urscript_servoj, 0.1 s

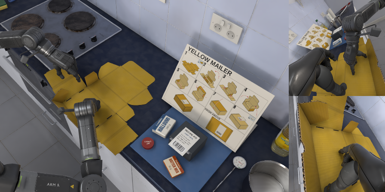R joints 50 40 -55 107 57 -67 9, 472 -112 13, 0 0 -100, 71 71 0, 73, tips 16 -12 122, 16 108 123, 6 44 74, -10 40 66, -21 39 59. L joints 83 32 -70 96 93 -58 -10, 483 -9 187, 6 -20 -98, -32 92 -21, 48, tips 16 -4 121, 15 -91 124, 6 -44 74, -10 -40 66, -21 -39 59. Torso joints 343. Base. Camera 99 -774 1108, 46 40 -80, 67 -75 1
servoj([0.8735, 0.7064, -0.9525, 1.8708, 0.9907, -1.1727, 0.1636]) # right
rq_move(62) # right
set_thumb([0.016, -0.012, 0.122]) # right
set_index([0.016, 0.108, 0.123]) # right
set_middle([0.006, 0.044, 0.074]) # right
set_ring([-0.010, 0.040, 0.066]) # right
set_little([-0.021, 0.039, 0.059]) # right
servoj([1.4441, 0.5599, -1.2227, 1.6829, 1.6219, -1.0063, -0.1670]) # left
rq_move(128) # left
set_thumb([0.016, -0.004, 0.121]) # left
set_index([0.015, -0.091, 0.124]) # left
set_middle([0.006, -0.044, 0.074]) # left
set_ring([-0.010, -0.040, 0.066]) # left
set_little([-0.021, -0.039, 0.059]) # left
set_torso([0.343])
set_base([0.000, 0.000, 0.0000])

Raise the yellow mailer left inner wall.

servoj([0.8887, 0.7230, -0.9350, 1.8912, 1.0190, -1.1790, 0.1563]) # right
rq_move(75) # right
set_thumb([0.016, -0.007, 0.123]) # right
set_index([0.016, 0.111, 0.121]) # right
set_middle([0.006, 0.043, 0.074]) # right
set_little([-0.021, 0.039, 0.060]) # right
servoj([1.4599, 0.5281, -1.3047, 1.7149, 1.4913, -0.9834, 0.0177]) # left
rq_move(76) # left
set_thumb([0.018, 0.012, 0.123]) # left
set_index([0.015, -0.102, 0.125]) # left
set_little([-0.021, -0.039, 0.060]) # left
set_torso([0.342])
set_base([0.000, 0.000, 0.0002])
